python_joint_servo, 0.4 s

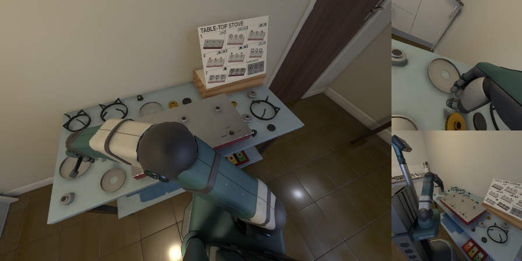R joints -80 40 83 18 0, 165 678 73, 1 3 -100, 17 98 4, 14, tips 15 32 124, 21 61 126, 4 62 125. Torso joints 479. Base. Camera 9 183 658, 54 8 -84, 14 -99 0
arm.servo_j([-1.395, 0.700, 1.445, 0.315, -0.005])
arm.gripper.move(0.014)
arm.move_thumb(0.015, 0.032, 0.124)
arm.move_index(0.021, 0.061, 0.126)
arm.move_middle(0.004, 0.062, 0.125)
torso.move(0.479)
base.move(0.000, 0.000, 0.000)

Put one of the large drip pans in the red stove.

arm.servo_j([-1.434, 0.824, 1.347, 0.241, -0.002])
arm.gripper.move(0.015)
